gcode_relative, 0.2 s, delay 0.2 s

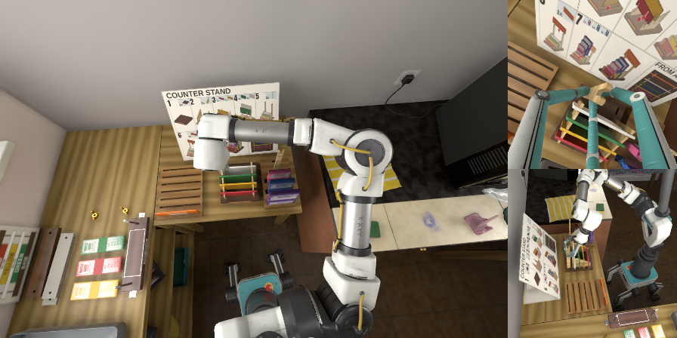R 654 33 168, 43 -3 -90, -14 -99 -4, 3, tips 0 -10 200, 5 4 199, -5 4 199. Camera 287 -17 891, 36 -8 -93, -23 -97 0

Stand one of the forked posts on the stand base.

G91 G1 X2.1 Y-2.8 Z-8.7 A0.7 B0.4 C-0.5 S16.0
M100 (thumb) 0.0 10.1 -5.8
M100 (index) -13.1 -8.0 -8.1
M100 (middle) 11.7 -9.0 -8.0
